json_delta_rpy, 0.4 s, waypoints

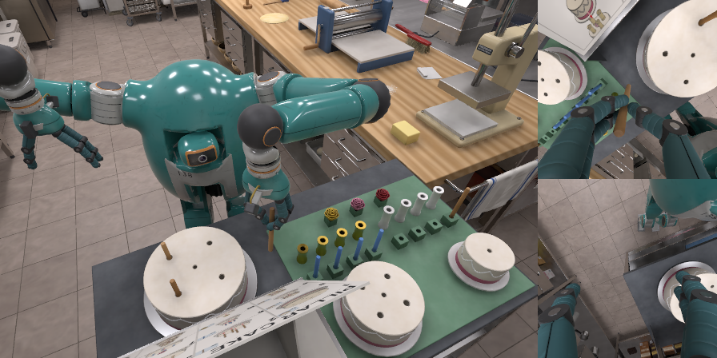R 260 -278 297, 0 0 -100, 0 100 0, 126, tips 0 -75 146, 12 74 147, -12 74 147. L 443 187 253, 1 4 -100, -44 -90 -4, 0, tips 0 8 145, 12 -6 146, -12 -9 147. Base. Camera 854 168 786, -71 4 -71, 8 100 -2

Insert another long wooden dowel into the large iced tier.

{"right": {"position": {"x": 0.5, "y": 0.1, "z": 0.3}, "rotation": {"roll": 0.1, "pitch": -0.1, "yaw": 0.0}}, "left": {"position": {"x": 28.5, "y": -120.1, "z": -29.5}, "rotation": {"roll": -0.3, "pitch": -0.5, "yaw": 0.0}, "thumb": {"thumb_x": 0.0, "thumb_y": -1.8, "thumb_z": -0.6}, "index": {"index_x": 0.0, "index_y": 1.4, "index_z": -0.6}, "middle": {"middle_x": 0.0, "middle_y": 2.2, "middle_z": -0.8}}}
